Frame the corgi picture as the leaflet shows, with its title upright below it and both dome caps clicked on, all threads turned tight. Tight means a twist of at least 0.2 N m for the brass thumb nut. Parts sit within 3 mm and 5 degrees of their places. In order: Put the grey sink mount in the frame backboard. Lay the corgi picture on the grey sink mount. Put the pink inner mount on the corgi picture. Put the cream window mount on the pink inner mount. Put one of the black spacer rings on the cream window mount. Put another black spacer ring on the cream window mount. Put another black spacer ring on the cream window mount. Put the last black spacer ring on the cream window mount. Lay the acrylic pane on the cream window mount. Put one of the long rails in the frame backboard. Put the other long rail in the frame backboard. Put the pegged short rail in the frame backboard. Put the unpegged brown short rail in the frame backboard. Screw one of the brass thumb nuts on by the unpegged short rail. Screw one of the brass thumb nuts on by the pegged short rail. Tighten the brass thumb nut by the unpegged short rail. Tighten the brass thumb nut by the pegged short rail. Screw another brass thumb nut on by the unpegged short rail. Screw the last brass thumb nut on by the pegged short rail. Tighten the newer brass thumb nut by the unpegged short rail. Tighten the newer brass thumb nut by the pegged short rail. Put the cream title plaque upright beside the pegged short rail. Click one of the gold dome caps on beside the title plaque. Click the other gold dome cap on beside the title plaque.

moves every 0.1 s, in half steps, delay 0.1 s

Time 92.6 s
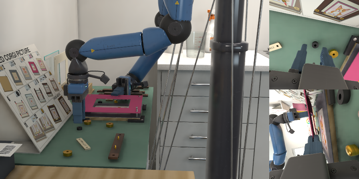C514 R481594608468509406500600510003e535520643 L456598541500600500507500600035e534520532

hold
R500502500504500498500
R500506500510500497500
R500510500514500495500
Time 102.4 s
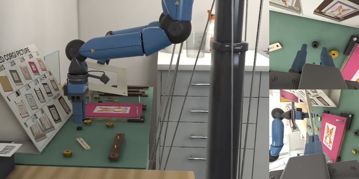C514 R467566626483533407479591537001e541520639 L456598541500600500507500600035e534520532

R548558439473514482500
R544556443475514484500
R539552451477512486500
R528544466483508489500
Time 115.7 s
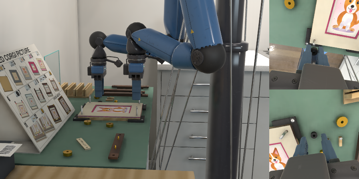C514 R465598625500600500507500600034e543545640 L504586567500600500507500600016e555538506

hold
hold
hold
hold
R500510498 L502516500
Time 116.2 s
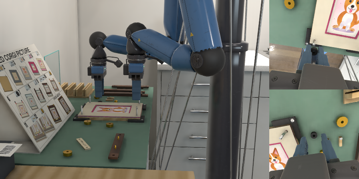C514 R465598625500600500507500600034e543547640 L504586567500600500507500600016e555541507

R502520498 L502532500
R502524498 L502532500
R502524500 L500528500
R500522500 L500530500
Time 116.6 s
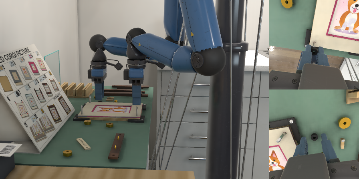C514 R465602625500600500507500600034e544547640 L504592567500600500507500600016e555540506

R500518500500500502475 L500534500
R500510500 L500536500
R502504500500500500500 L500532500498500500512
R500500500 L500518500
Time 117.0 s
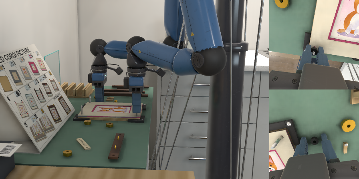C514 R465606625499600500507500600034e544547640 L504599567500600500507500600016e555540506

hold
L500500500
hold
hold
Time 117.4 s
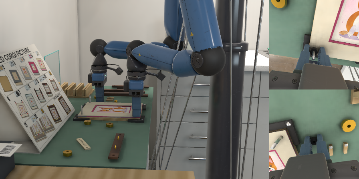C514 R465606625500600500507500600016e544547640 L504601567500600499507501600028e555540506

L500496500
L500482500
L500462500
L498434496
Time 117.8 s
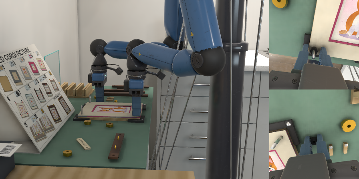C514 R465606625500600500507500600016e544547640 L504600567500600499507501600028e555540506

R500498500 L491418487500500500514
R500486500 L469436462
R500470498 L447462435
R498452494 L438484420
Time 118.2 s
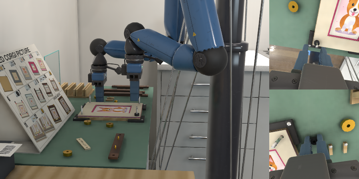C514 R465605625500600500507500600016e544547640 L501585563500600500507500600028e558540508

R491438485 L434496416
R480436467 L432502414
R470442450 L432502414
R470454446500502498500 L434502418
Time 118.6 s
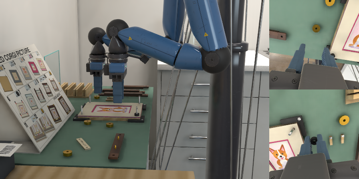C514 R463592621499600500507500600016e540547639 L487583545500600500507500600042e562542524

R472466450 L441506426
R482488465 L460514449
R491508483 L480522471498498500500
R498510494 L493516488
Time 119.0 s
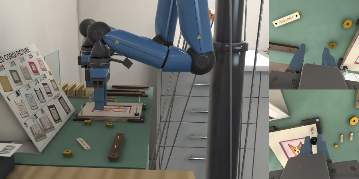C514 R457585611500600500508500600016e531546636 L475584530500600500507500600042e553545532

hold
hold
hold
R498516500
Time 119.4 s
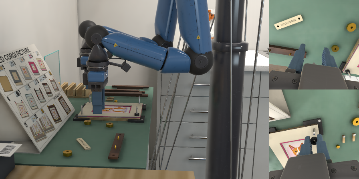C514 R457586610500600500508500600016e530546635 L474586529500600500506500600042e552545532

R498532500
R500532502 L500500500
R500526502
R500528500
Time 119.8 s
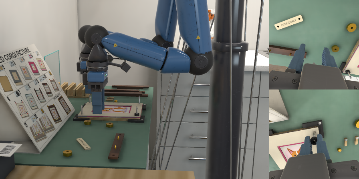C514 R457592610500600500508500600016e531546636 L474587529500600500506500600042e552545532

R502532500
R502536500
R500534500500500502512
R500518500
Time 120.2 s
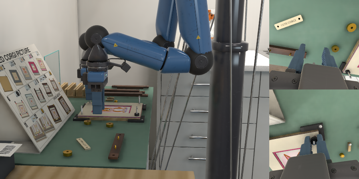C514 R457599610500600500508500600016e532546636 L474587529500600499506501600042e552545532

R500504500
hold
R500496500
R500484500
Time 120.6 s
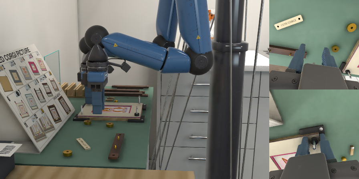C514 R457601610499600500508500600028e532546636 L474586529500600499506501600042e552545532

R500466500
R498444500
R492434503500500500506
R463468513
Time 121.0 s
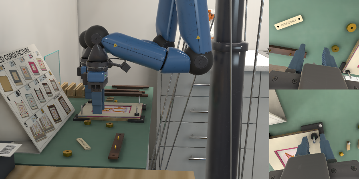C514 R456594610499600500508500600028e532546636 L474587529500600499506501600042e552545532

R429510521500498498500
R411524522
R405518519
R411516514
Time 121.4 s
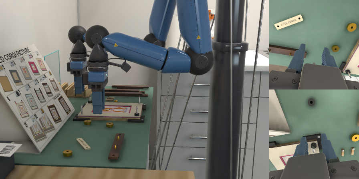C514 R443592614500600500507500600034e520544634 L474586529500600499506501600042e552545532

R423516511
R450520507
R478522504
R494514500
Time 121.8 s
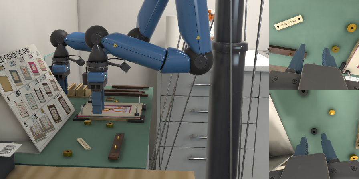C514 R427596616501600500507500600034e505539632 L474587529500600499506501600042e552545532

R498504500
hold
hold
R502510500
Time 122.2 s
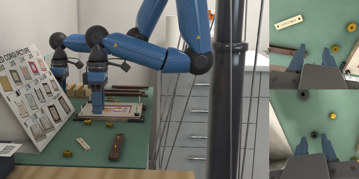C514 R426598616500600500507500600034e505539632 L474587529500600499506501600042e552545532

R502520500
R502524500
R500524500
R500522500
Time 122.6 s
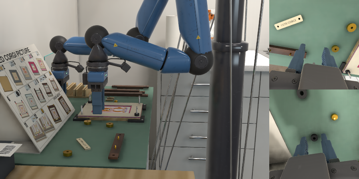C514 R426603616500600500507500600034e505539632 L474587529500600499506501600042e552545532

R500518500
R500510500
R500502500
hold
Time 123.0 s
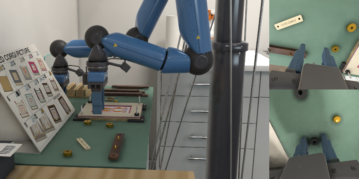C514 R426606616500600500507500600034e504538632 L474587529500600499506500600042e552545532

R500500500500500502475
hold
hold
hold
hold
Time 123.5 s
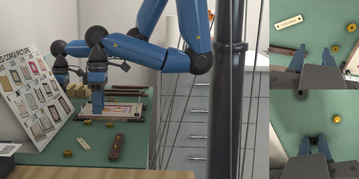C514 R426606616499600500507500600016e505539632 L474587529500600499506501600042e552545532

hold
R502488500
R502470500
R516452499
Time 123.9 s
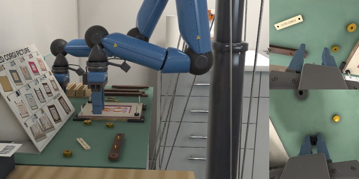C514 R426604616499600500507500600016e505539632 L474587529500600499506500600042e552545532

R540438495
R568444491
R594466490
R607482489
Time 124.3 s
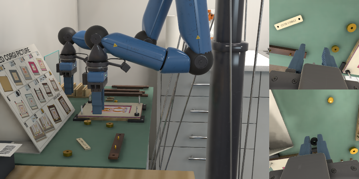C514 R437592615498600500507500600017e513542633 L474587529500600500506500600042e552545532

R611486486
R611486486
R609486486
R609488486
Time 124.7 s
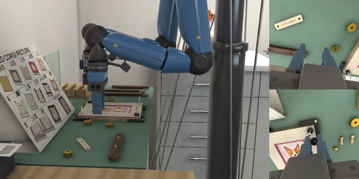C514 R461589612498600500507500600016e534546637 L474587529500600500506500600042e552545532

R611488486
R611486486500500498500
R609486488
R607488489
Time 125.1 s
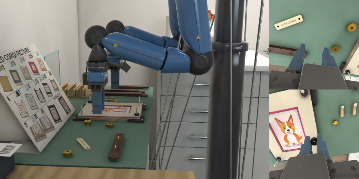C514 R486586609499600500507500600016e553546645 L474587529500600500506500600042e552545532

R603488489
R582496490
R550512495
R524518496
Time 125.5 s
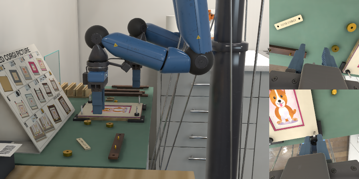C514 R505584607499600500507500600016e563542659 L474586529500600499506501600042e552545532

hold
hold
R500500500
hold
R500510500
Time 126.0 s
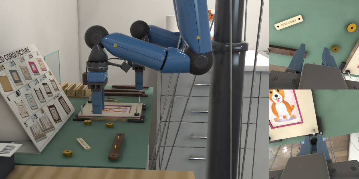C514 R507586607499600500507500600016e564541661 L474587529500600500506500600042e552545532

R500526498
R500532498
R500528498
R500526500
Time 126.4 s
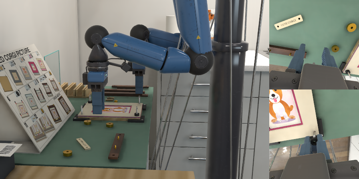C514 R507591606500600500507500600016e564541661 L474587529500600499506501600042e552545532

R500530500
R500534500
R500536500
R500528500500500498512
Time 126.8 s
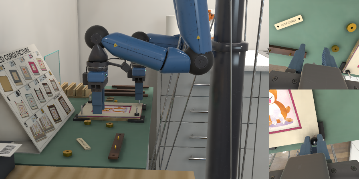C514 R507598606500600500507500600016e565541662 L474586529500600499506501600042e552545532

hold
R500502500
hold
hold
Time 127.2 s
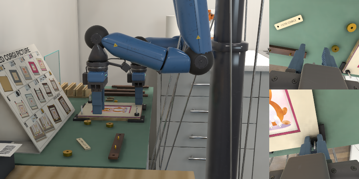C514 R507602606500600500507500600017e565541661 L474587529500600499506500600042e552545532

hold
R500488500
R500472500
R498450500
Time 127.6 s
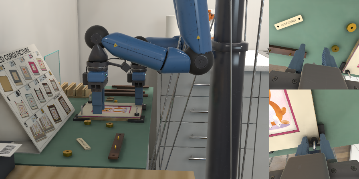C514 R507601606500600500507500600028e565541661 L474587529500600499506501600042e552545532

R494424500
R470426502500500500506
R434454505
R408482508
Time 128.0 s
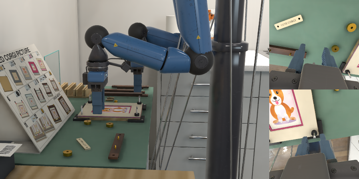C514 R504587607500600500507500600028e563542658 L474586529500600499506501600042e552545532

R396502509
R394510509
R395512511
R395512511
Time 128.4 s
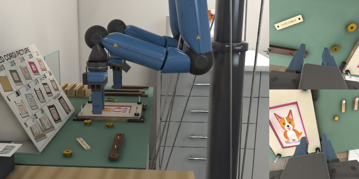C514 R482586609501600500507500600034e551546644 L474587529500600500506500600042e552545532

R394512509
R394514509
R394514509
R394512509
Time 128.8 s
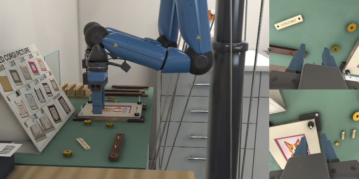C514 R459588611501600500507500600034e533546636 L474586529500600499506501600042e552545532

R394512509
R394512509
R394512509
R394512509
